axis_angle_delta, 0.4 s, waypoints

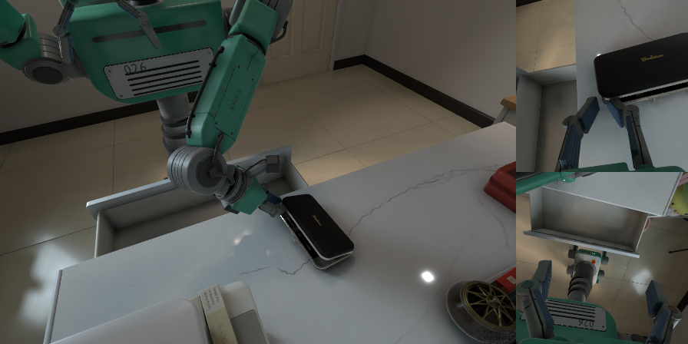R 395 -69 1074, 0 0 -100, 0 -100 0, 116. L 575 146 778, -2 66 -75, 100 4 1, 12. Base. Camera 908 -3 1220, -69 23 -68, 36 93 -5

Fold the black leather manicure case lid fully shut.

right position: 0.0 0.0 0.0; rotation: -0.75 -0.66 0.08 0.1
left position: 0.0 -1.3 0.2; rotation: -0.94 0.16 -0.31 6.9; gripper: 2.1
base: 0.0 0.0 0.0
